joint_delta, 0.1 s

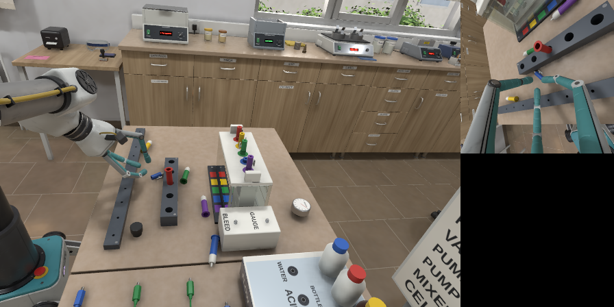R joints 47 64 -82 125 -157 48 61, 456 -150 65, 58 27 -77, -73 -24 -64, 22, tips 0 -17 200, 15 8 199, -15 9 200. Torso joints 472. Base. Camera 409 -776 526, 37 75 -55, 92 -38 10

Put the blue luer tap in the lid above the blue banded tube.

R498492500490497499500501i500500500m500501500 B500500500
